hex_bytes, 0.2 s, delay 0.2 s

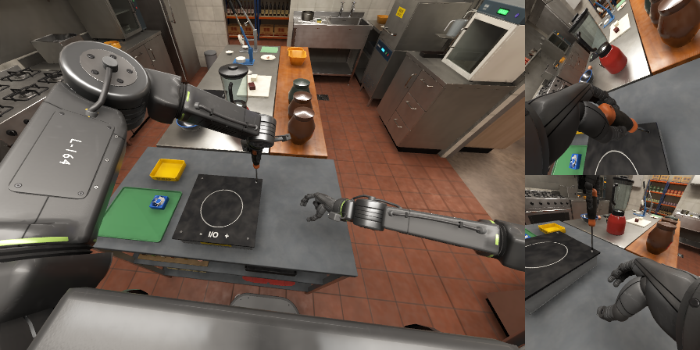R 151 547 275, -52 85 -8, -15 -1 99, 44, tips 12 11 104, 20 67 105, 5 68 105, -8 34 55, -18 33 50. L -25 460 455, 0 100 -2, 37 -2 -93, 26, tips 14 -18 105, 20 -57 105, 6 -57 105, -9 -36 47, -18 -35 43. Base. Head 6 51. Camera 720, 0 78 62, 100 0 0

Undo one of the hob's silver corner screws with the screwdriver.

8008008008008008007348008008008008008008008008008008008008008008007F88068077E27F9CB3DD8800800800800800800800800800800800800800800800800800800800800
